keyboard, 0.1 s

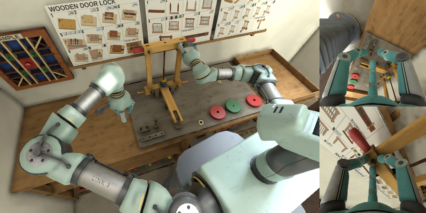R 143 553 789, -31 0 95, -87 41 -28, 23, tips 0 -19 146, 19 10 146, -16 9 145. L -150 614 375, 0 100 0, -96 0 28, 28, tips 0 22 146, 19 -11 146, -19 -11 146. Base. Camera 1780, 1 83 56, 100 -2 0

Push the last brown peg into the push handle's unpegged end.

R> d1 s3 z3 L> x1
